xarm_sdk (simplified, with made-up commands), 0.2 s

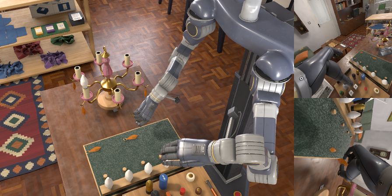R 433 -141 95, 45 -53 -72, 60 77 -20, 8, tips 18 31 106, 18 64 108, 7 44 64, -10 42 57, -22 41 52. L 487 310 432, -7 -41 -91, -85 50 -16, 96, tips 15 12 123, 21 -106 124, 4 -106 125, -13 -107 122, -28 -104 102. Base. Camera 830 738 1217, -32 -62 -72, -89 45 0
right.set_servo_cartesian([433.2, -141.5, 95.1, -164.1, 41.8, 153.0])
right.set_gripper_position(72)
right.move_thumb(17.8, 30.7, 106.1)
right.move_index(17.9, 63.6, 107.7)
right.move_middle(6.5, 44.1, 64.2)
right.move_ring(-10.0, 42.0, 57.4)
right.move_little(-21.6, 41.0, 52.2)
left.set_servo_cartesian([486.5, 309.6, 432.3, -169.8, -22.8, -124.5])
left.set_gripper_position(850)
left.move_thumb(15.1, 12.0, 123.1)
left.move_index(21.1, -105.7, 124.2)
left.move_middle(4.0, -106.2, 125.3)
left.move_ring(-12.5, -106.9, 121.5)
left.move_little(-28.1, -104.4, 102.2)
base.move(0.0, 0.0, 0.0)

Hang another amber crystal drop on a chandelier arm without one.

right.set_servo_cartesian([447.2, -155.2, 110.4, -157.3, 47.5, 153.1])
right.set_gripper_position(0)
right.move_thumb(17.9, 35.7, 104.1)
right.move_index(18.9, 58.1, 104.7)
right.move_middle(6.5, 45.1, 63.7)
right.move_ring(-10.1, 43.0, 56.8)
right.move_little(-21.5, 41.5, 51.4)
left.set_servo_cartesian([486.3, 310.1, 432.0, -169.8, -22.8, -124.5])
base.move(-0.2, 0.1, 0.0)
